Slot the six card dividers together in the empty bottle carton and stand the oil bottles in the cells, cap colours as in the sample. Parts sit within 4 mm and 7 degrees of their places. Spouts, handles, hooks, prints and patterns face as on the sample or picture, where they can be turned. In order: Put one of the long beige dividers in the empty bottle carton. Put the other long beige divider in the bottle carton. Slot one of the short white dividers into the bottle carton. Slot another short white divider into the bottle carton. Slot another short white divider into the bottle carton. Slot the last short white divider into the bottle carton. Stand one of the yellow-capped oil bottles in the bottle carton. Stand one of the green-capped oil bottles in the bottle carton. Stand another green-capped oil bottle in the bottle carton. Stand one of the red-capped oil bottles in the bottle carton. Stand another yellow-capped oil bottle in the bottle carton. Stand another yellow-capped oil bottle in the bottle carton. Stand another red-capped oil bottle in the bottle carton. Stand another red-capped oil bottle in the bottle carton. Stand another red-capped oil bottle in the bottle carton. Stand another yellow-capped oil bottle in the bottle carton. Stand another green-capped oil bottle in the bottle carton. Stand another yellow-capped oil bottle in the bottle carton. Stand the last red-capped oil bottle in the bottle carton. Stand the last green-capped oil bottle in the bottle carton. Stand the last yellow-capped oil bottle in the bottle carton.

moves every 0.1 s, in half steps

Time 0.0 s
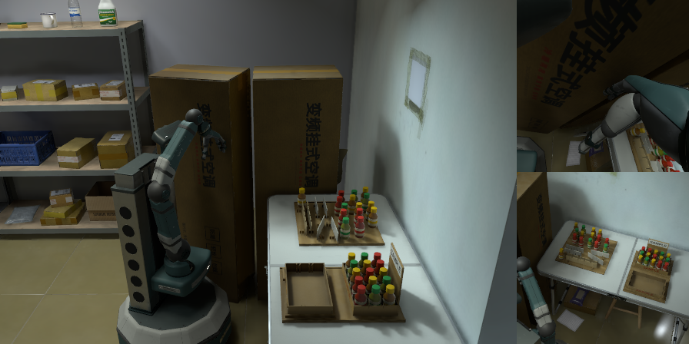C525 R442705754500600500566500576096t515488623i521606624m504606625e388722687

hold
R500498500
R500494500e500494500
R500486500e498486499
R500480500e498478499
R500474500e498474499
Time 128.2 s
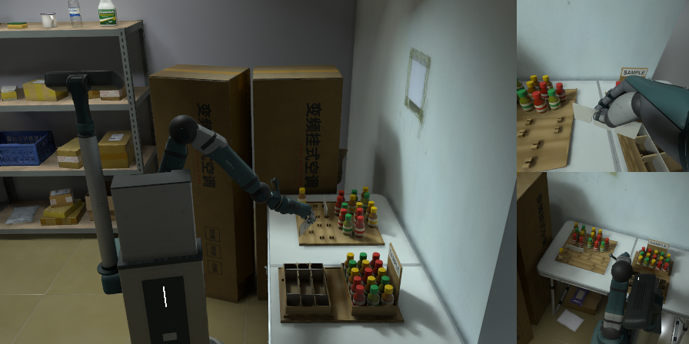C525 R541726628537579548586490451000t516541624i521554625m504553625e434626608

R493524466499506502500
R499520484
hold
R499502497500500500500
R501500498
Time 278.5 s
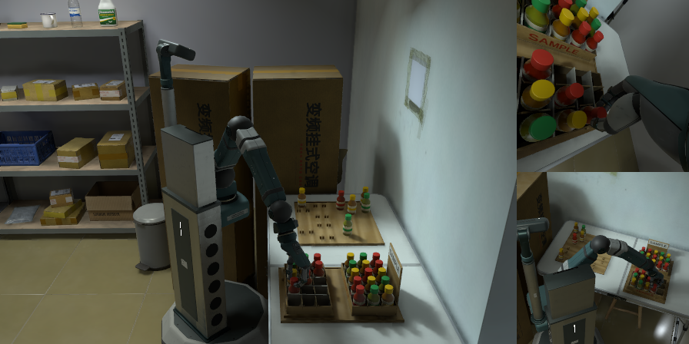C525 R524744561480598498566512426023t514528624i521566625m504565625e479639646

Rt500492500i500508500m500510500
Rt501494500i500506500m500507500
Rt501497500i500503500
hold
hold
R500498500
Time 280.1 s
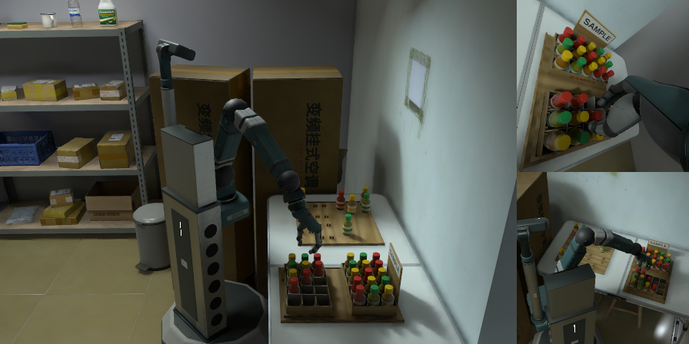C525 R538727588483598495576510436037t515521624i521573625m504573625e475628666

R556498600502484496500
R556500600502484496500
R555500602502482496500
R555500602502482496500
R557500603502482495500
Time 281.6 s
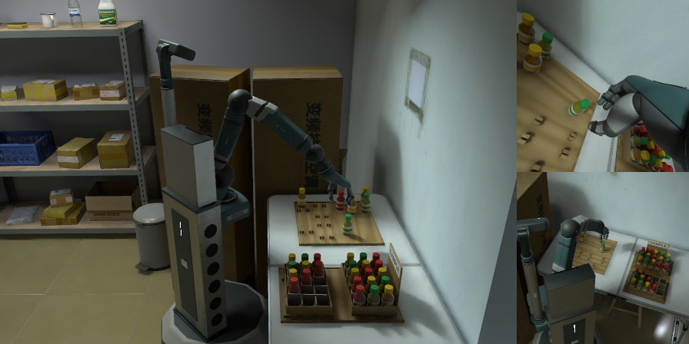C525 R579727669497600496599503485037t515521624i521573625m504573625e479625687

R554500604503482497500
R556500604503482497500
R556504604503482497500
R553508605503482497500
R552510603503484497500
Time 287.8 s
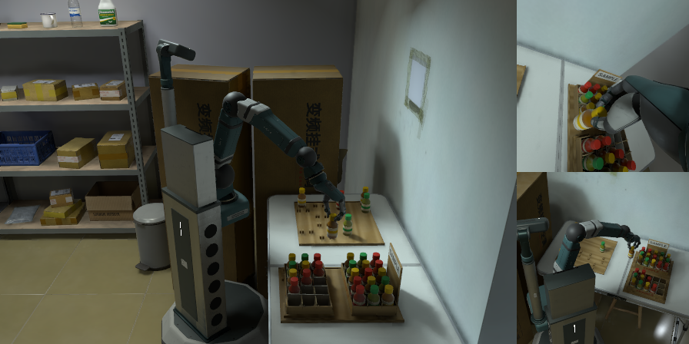C525 R562712610500600501576500435019t515530624i521564625m504564625e474625677

R456500390497520501500
R456502390498520499500
R456502394498520499500
R460508405500518500500
R466518416500514500500
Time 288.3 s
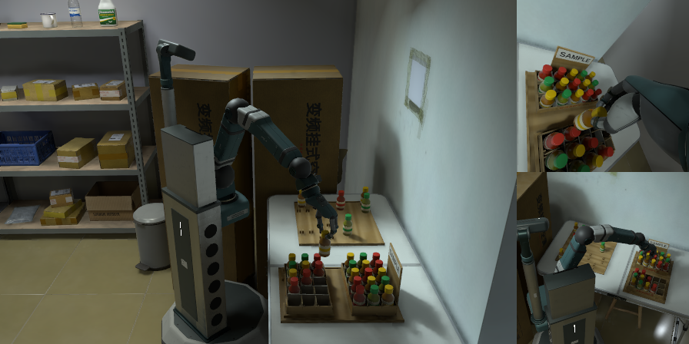C525 R551713582500600501563500422019t515530624i521564625m504564625e477629666

R475536440498510499500
R482550461498506499500
R489558482
R496558494
R498544499
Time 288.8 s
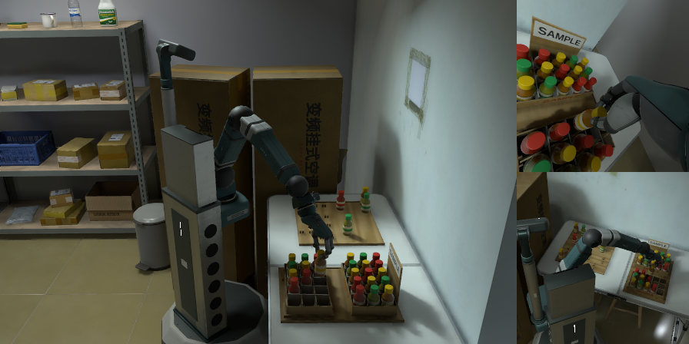C525 R547726573500600500559500419019t515530624i521564625m504564625e481634658

R498528499
hold
R500502500
hold
hold
R501508503498498499500
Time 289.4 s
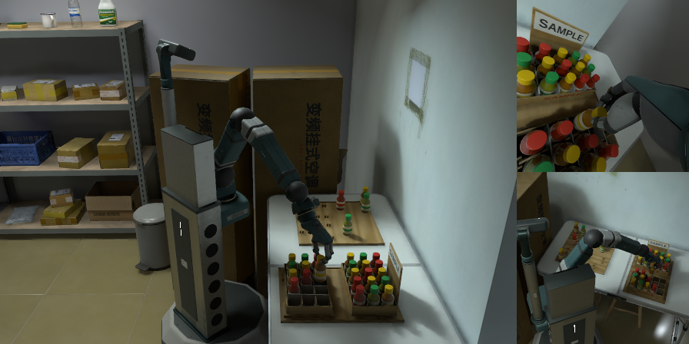C525 R547730573500600500559500419019t515530624i521564625m504564625e482634656

R500520504497496501500
R501530503
R502540501
R502546501
R500544500
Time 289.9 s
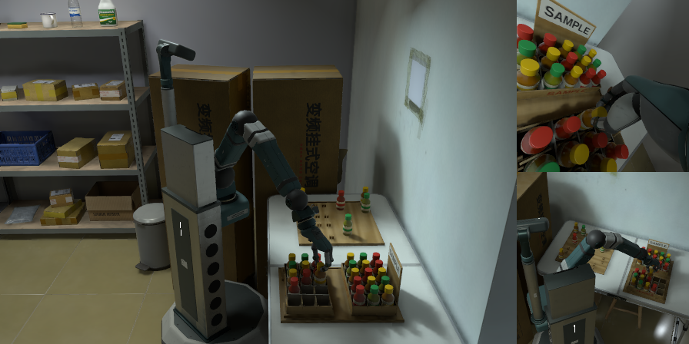C525 R547739573500600499560499420019t515530624i521564625m504564625e484637653

R500534500
R500522500
hold
hold
hold
R500500500t500507498i500496499
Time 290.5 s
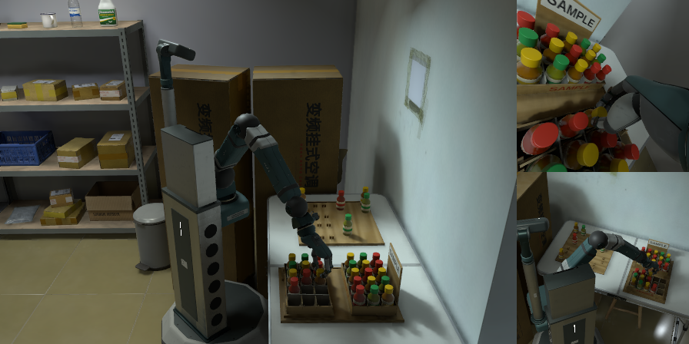C525 R547744573500600499560499420019t515530624i521564625m504564625e486639651

Rt500502500i500499500m500499500
Rt500499500i500501500m500501500
Rt500497500i500503500m500504500
Rt500495500i500505500m500505500
Rt500492500i500509500m500508500
Ri500506500
Rt500496500
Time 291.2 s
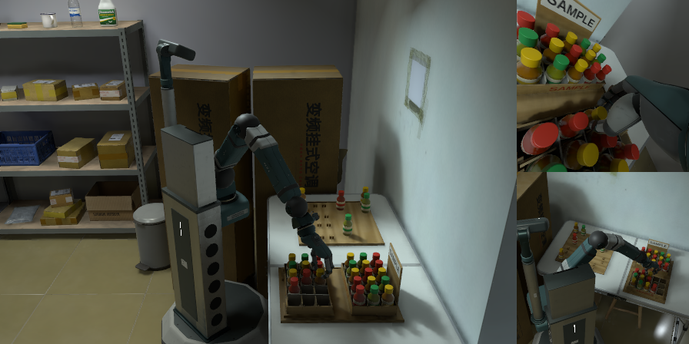C525 R547744573500600499560499420035t515522624i521572625m504572625e486639651

Rm500501500
hold
hold
R500488500
R499474502
R503458508500498500500
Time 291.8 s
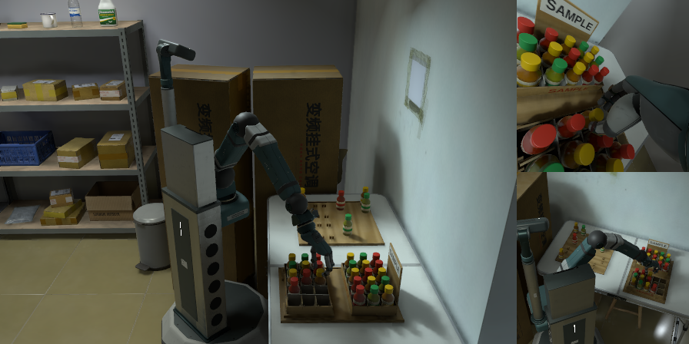C525 R547740573500600499560499420037t515521624i521573625m504573625e485638652

R508448517500496500500
R518446539500494500500
R527452561500490500500
R536466580500486500500
R542478592500482500500
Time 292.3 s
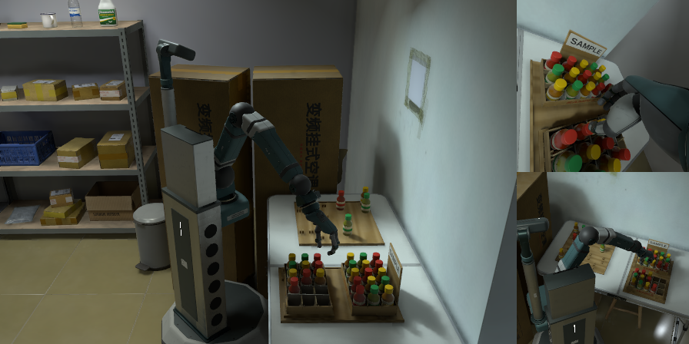C525 R554729588500600498568499426037t515521624i521573625m504573625e481631663

R544486597502480501500
R546492598502480501500
R547498599502480501500
R547500600502480501500
R548500603503478499500
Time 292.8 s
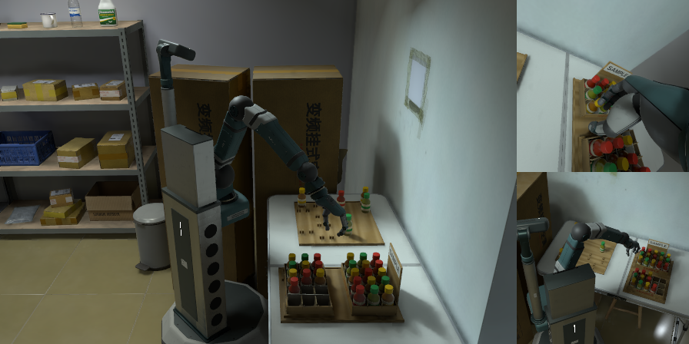C525 R565727615500600499581499441037t515521624i521573625m504573625e480628673

R548498603501478498500
R547500600502478501500
R547500600502478501500
R548502603503478499500
R548504603501478498500
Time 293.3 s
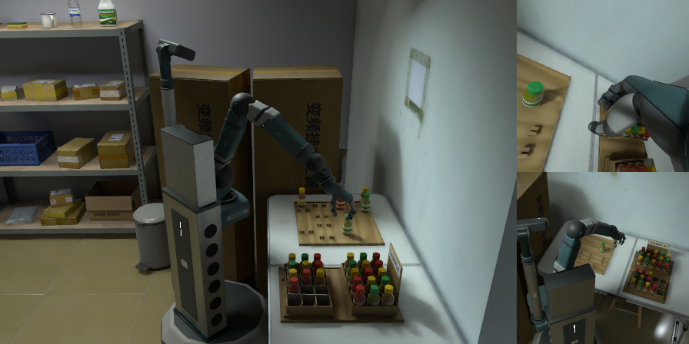C525 R577727642500600499591500459037t515521624i521573625m504573625e481627680

R546508602500478500500
R545512600502478501500
R541520593502480501500
R537528583501482498500
R528536559501488498500
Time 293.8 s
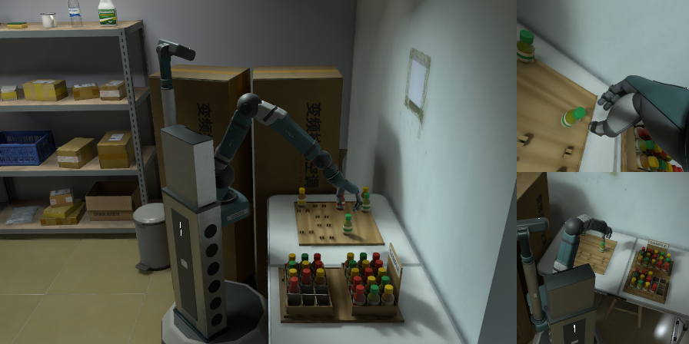C525 R587733665500600499597500477037t515521624i521573625m504573625e488628685

R517538536500494500500
R507532519
R502524510500500500500
hold
R500502500500500500500
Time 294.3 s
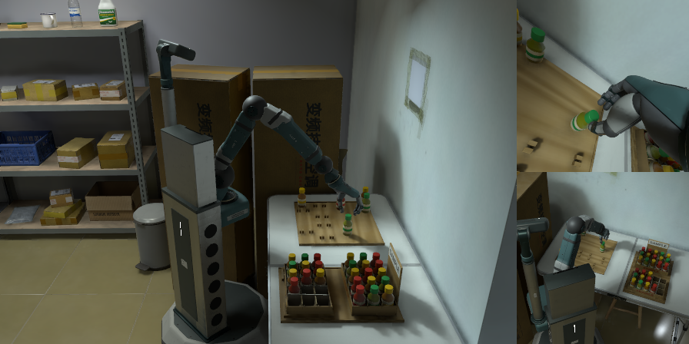C525 R589739668500600500598500479037t515521624i521573625m504573625e493631685

R500500500
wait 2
R500508500
R500516500
R500522500
R500524500
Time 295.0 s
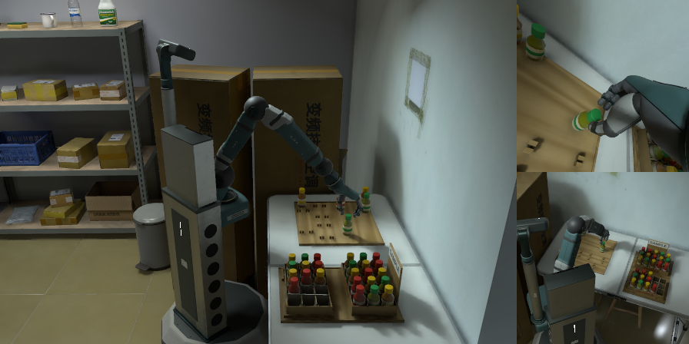C525 R589742669500600500598500479037t515521624i521573625m504573625e495632684

R500520500
R500514500
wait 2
R500500500
hold
Rt500505500i500496500m500495500
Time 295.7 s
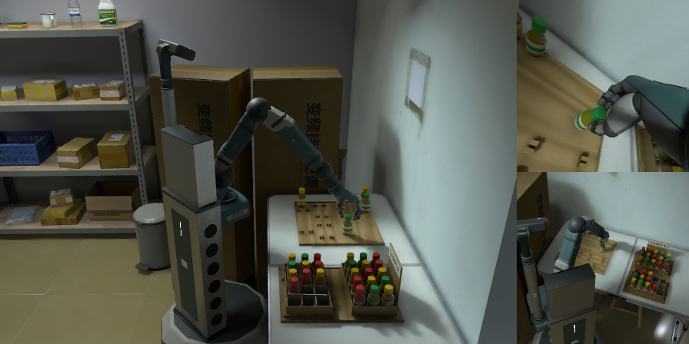C525 R589745668500600500598500479037t515521624i521573625m504573625e497633684

hold
Rt500505500m500495500
Rt500504500i500496500m500495500
Rt500504500i500496500m500495500
Rt500504500m500495500
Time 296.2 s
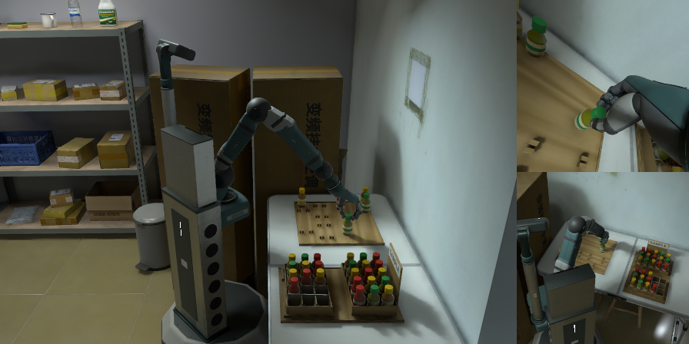C525 R589745669500600500598500479023t515528624i521566625m504565625e497633684

Rt500504500i500496500m500495500
Rt500499500i500496500m500495500
Rt500501500i499500500m500499500
Rt500506498i499499499m501499499
Rt501512497i500497499m501499499
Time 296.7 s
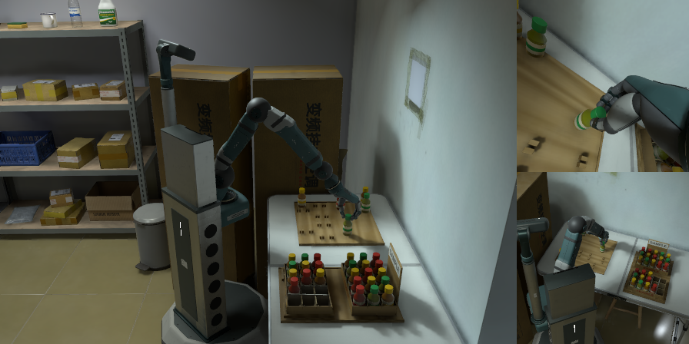C525 R589745668500600500598500479020t515528624i521565625m504563626e497633684

Rt501512497i500495499m500497499
R500498500m500496498
R499486502i500493498m500495498
R500470500
R498444495500502500500
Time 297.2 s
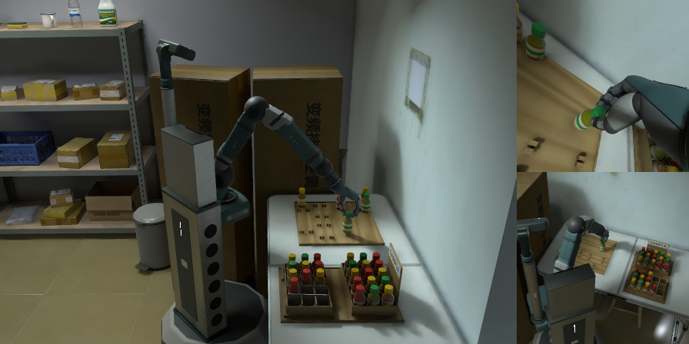C525 R589741668500600500598500479019t516530624i522565625m504563625e495632685

R493424486500504500500
R486416467500506500500
R479422449500512500500
R471438428500516500500
R465452412500520500500
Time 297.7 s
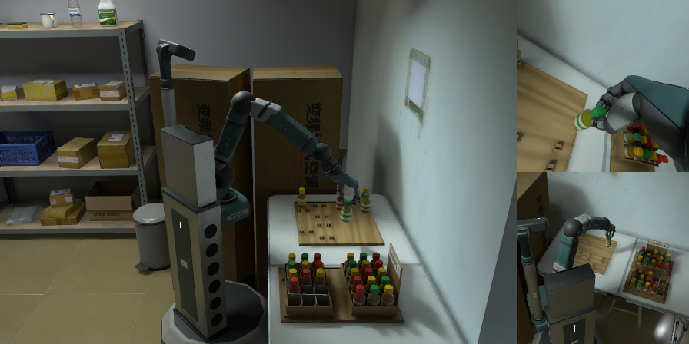C525 R584721655500600500595500469019t516530624i522565625m504562625e482626685

R463470404500522500500
R460482396500522500500
R459492393499522502500
R456498394499522502500
R457500392500524500500
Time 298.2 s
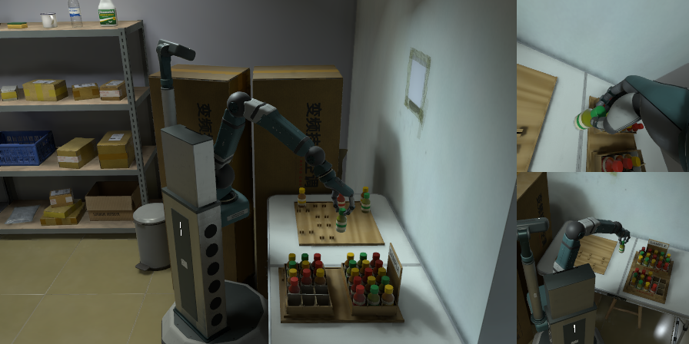C525 R573717628500600501586500449019t516530624i522565625m504562625e478626680

R457500392498524499500
R455500392498522499500
R455500392499522502500
R456502394499522502500
R456502394498520499500
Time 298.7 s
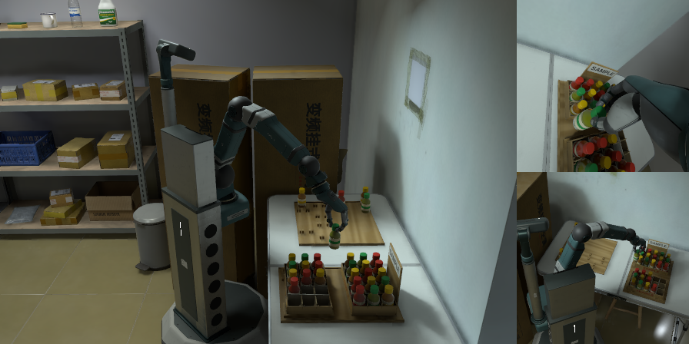C525 R562717600500600501573500432019t516530624i522565625m504562625e479628672

R454500393498520499500
R454498393500520500500
R456500394500518500500
R457500397498516499500
R460502409498514499500
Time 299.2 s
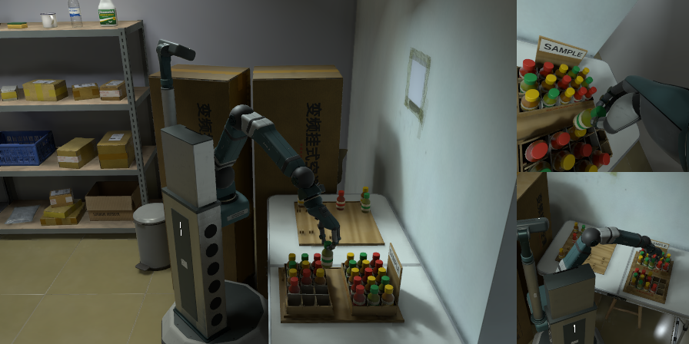C525 R552717572500600500560500420019t516530624i522565625m504562625e481633660

R465504423498512499500
R475514445500508500500
R483528466500506500500
R492542483
R496550494
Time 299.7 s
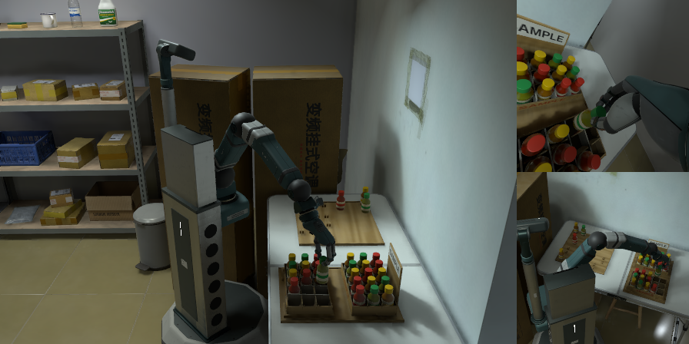C525 R547725561500600500555500417019t516530624i522565625m504562625e483638651

R498542499
R499526502
R499510502
hold
R500500500
hold
R500500500
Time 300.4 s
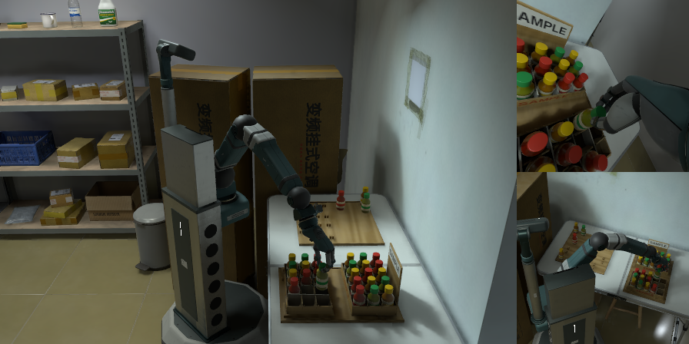C525 R547730561500600500555500417019t516530624i522565625m504562625e484639649

R498508499498500499500
R498518499
R498530499
R500540500
R500544500
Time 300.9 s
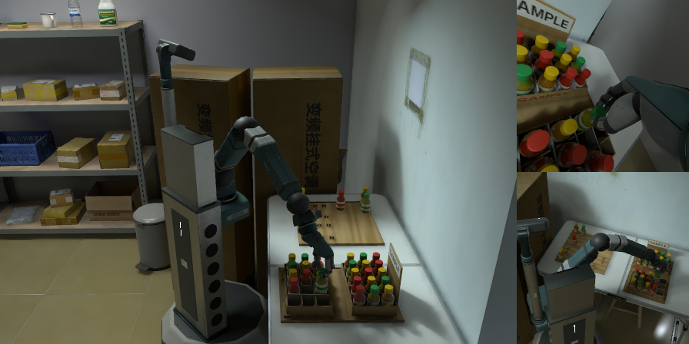C525 R547736561500600499555499417019t516530624i522565625m504562625e485641648

R500544500
R500534500
R500522500
R499510502
hold
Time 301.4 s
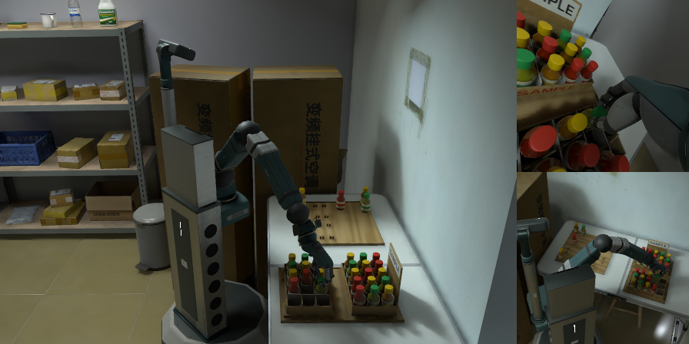C525 R547744561500600499555499417018t516530624i522564625m504562625e487644645

R500500500
hold
Rt500507498i499496499m500497499
Rt500502500i500499500m500499500
Rt500499500i500501500m500501500
Rt500497500i500503500m500503500
Rt500495500i500505500m500505500
Rt500492500i500509500m500511500
Rt500494500i500505500m500508500
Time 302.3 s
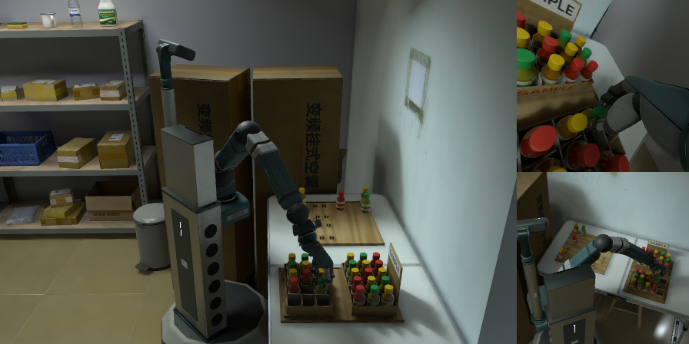C525 R547744561500600499555499417029t515524624i522570625m504568626e487644645

hold
hold
hold
R500498500
R500486500
R499472502
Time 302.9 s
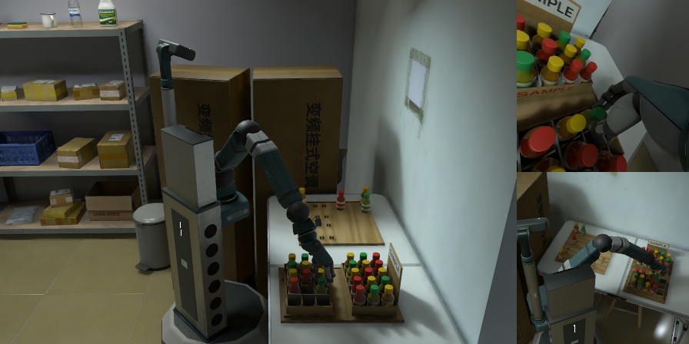C525 R547742561501600499555499417037t515521624i522573625m504573626e486643645

R499456511
R503446523500498500500
R504446550500494500500
R503454576500490500500
R505466595500488500500
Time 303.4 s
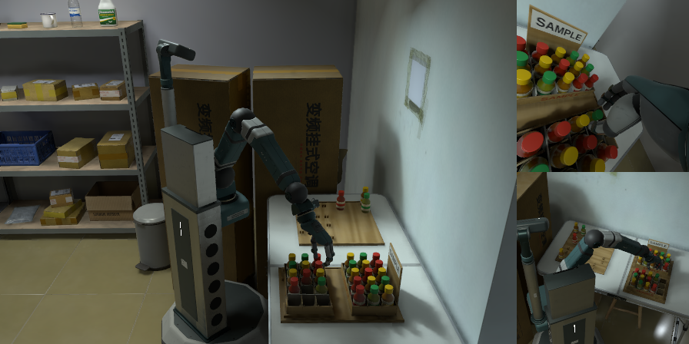C525 R547729574501600498559498420037t515521624i522573625m504573626e482635656

R507478604500486500500
R509488612502486501500
R508494613502484501500
R508498613502484501500
R508500613502482501500
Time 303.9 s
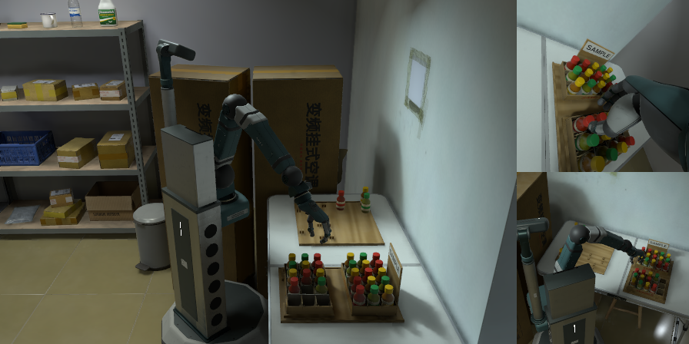C525 R548727604501600498571498429037t515521624i522573625m504573626e474626673

R509502616502482501500
R509500616502480501500
R509500616502478501500
R509500616502478501500
R509502616502476501500
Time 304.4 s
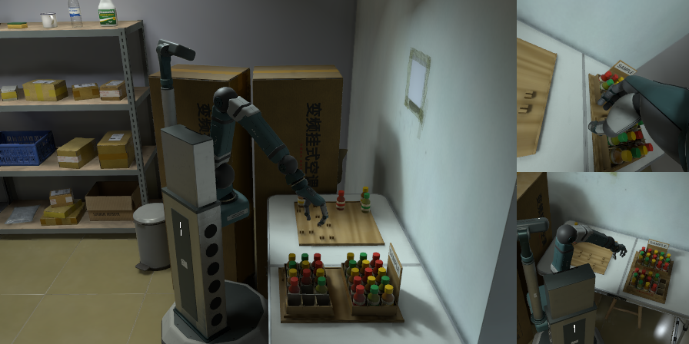C525 R549727634501600499583499445037t515521624i522573625m504573626e464622686

R508500618502474501500
R508500618502474501500
R506500617502472501500
R505500619502470501500
R504500621503470499500
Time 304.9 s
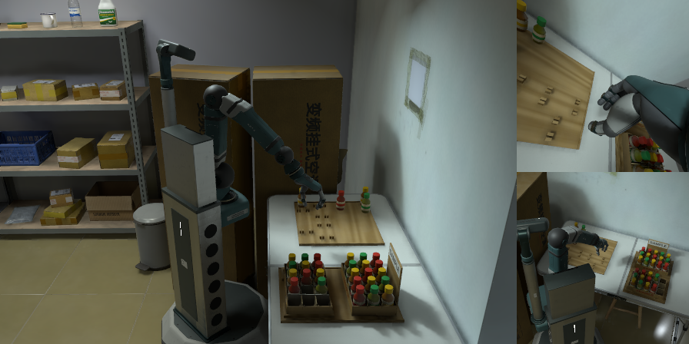C525 R549727664500600499595499469037t515521624i522573625m504573626e454622693

R503500620503468499500
R501500619502468501500
R500500621502466501500
R499502623502466501500
R499500623502466501500
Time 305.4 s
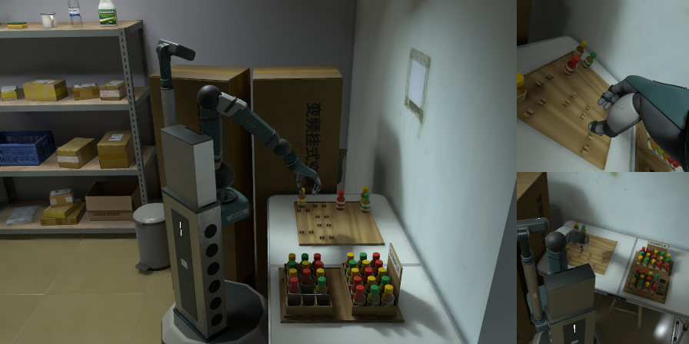C525 R548727692500600499600500496037t515521624i522573625m504573626e448622693

R497502622502466501500
R497506622502466501500
R495510621503466499500
R494518614503468499500
R495528603502472501500
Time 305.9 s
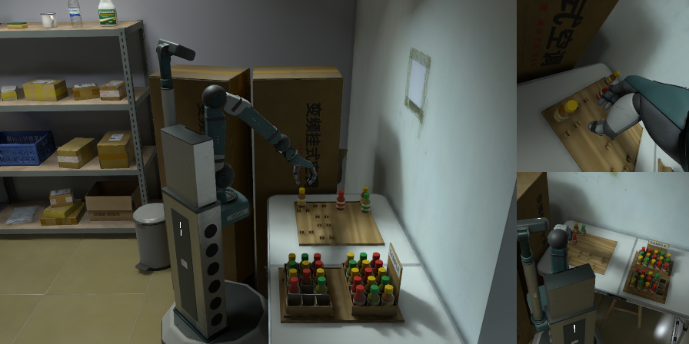C525 R546730724500600499596500530037t515521624i522573625m504573626e453622692

R496538577502480501500
R496542551502488501500
R496534527
R499524513
R498512504
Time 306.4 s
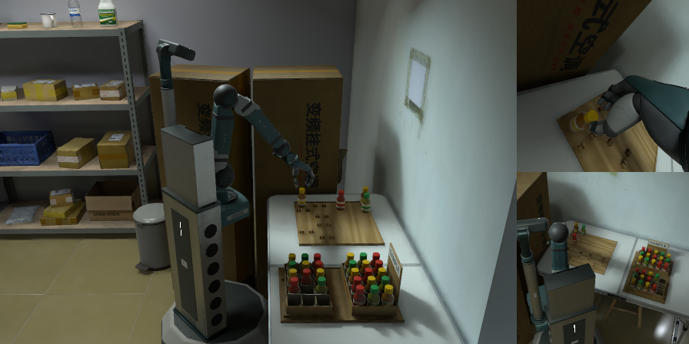C525 R546738733500600500593500537037t515521624i522573625m504573626e464622696

R499504502
hold
hold
R502508501
R502516501
R500522500
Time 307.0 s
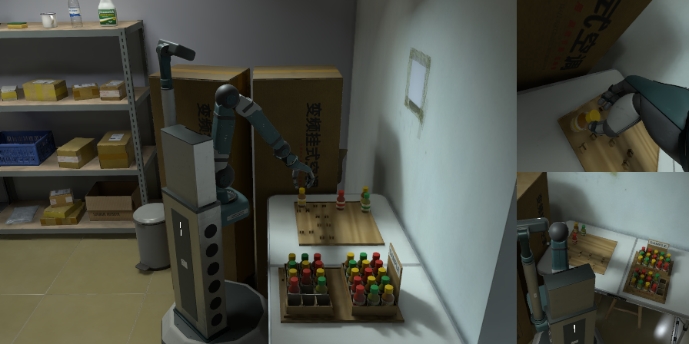C525 R546741733500600500593500537037t515521624i522573625m504573626e466622697

R500524500
R500520500
R502514501
R500506500
R500502500
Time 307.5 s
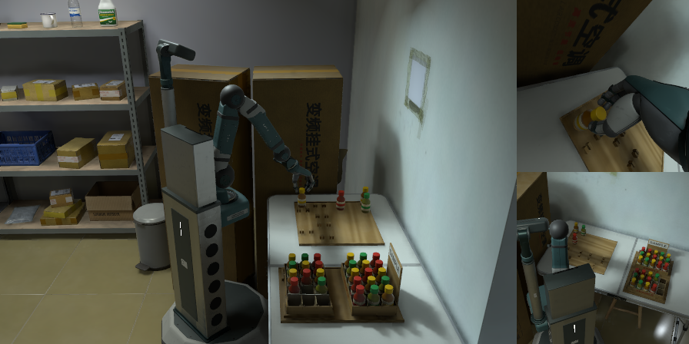C525 R546745733500600500593500537037t515521624i522573625m504573626e470623699

hold
hold
Rt500506500i500496500m500494500
hold
Ri500496500
Rt500505500i500496500m500494500
